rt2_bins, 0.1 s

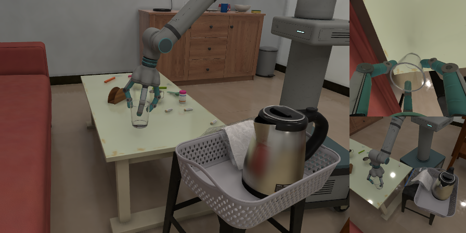R 772 76 547, 21 1 -98, -81 56 -17, 71, tips 0 -43 178, 41 24 178, -39 23 178. Camera 838 1184 988, -17 -90 -39, -98 18 3

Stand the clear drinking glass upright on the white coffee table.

0 131 121 119 128 127 126 178 128 128 128 128 128 128 128 128 128
